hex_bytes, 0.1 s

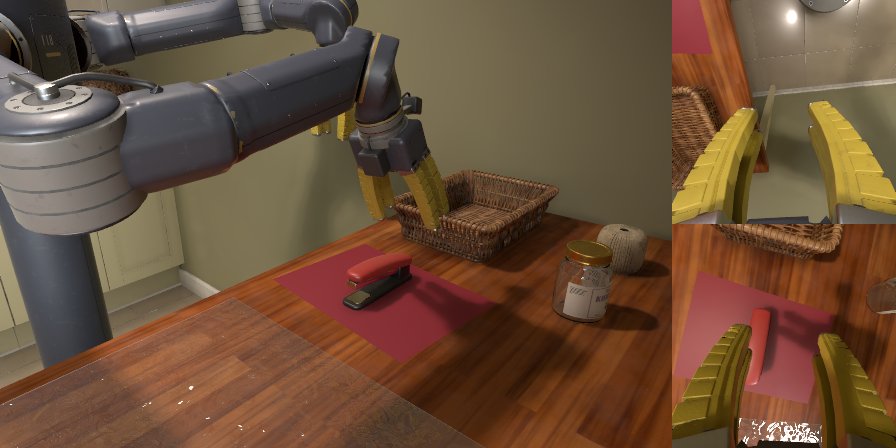R 108 259 675, 31 91 28, 77 -7 -63, 71. L -7 206 1027, 0 100 0, -73 0 69, 55. Camera 397, -1 38 93, 100 1 0

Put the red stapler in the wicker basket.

79077184881076C88C5D380080080080080080082C
